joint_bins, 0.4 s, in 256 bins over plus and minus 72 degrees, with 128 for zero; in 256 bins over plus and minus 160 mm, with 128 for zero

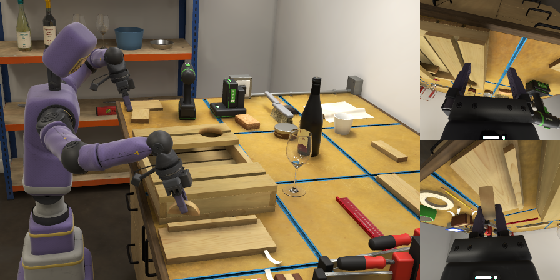R joints 114 82 -90 65 84 -87 2, 359 -505 128, 33 -11 -94, 33 94 1, 19. L joints 122 64 -81 132 -70 94 -108, 287 148 173, 24 -14 -96, 0 99 -14, 68. Torso joints 331. Camera 113 -1642 803, 24 89 -39, 97 -24 4

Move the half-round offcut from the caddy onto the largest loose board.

111 130 118 121 138 153 124 4 128 128 128 128 128 128 128 254 128
